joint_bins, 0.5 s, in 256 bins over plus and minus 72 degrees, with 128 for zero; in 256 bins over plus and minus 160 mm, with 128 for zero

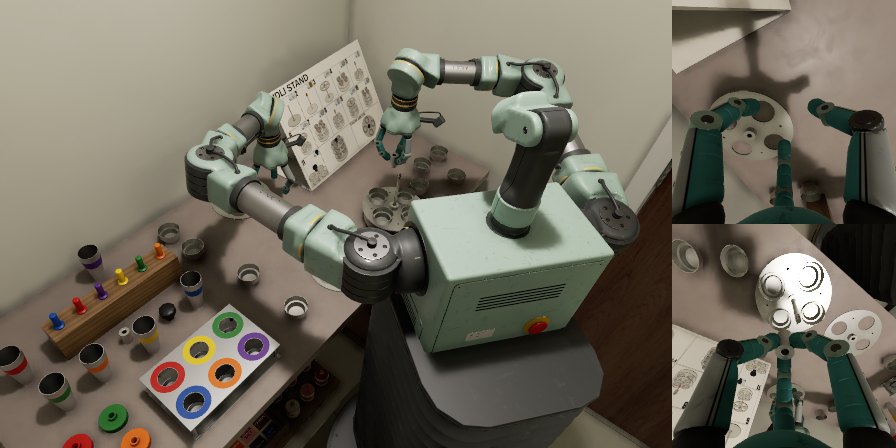R joints 104 10 -92 89 -113 110 92, 487 15 200, 1 0 -100, -65 76 0, 15, tips 0 -13 146, 13 8 146, -15 9 146. L joints 92 46 -99 81 -117 96 -126, 573 320 76, 3 -2 -100, -66 -75 -1, 62, tips 0 39 146, 34 -20 147, -34 -19 146. Torso joints 358. Base. Camera -440 409 969, 67 -18 -72, -22 -98 4

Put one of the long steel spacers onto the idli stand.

129 128 129 131 128 129 131 1 128 128 128 128 128 128 128 128 128 125 120 125 89 134 129 106 111 128 128 128 128 128 128 128 128 128 128 128 128 128
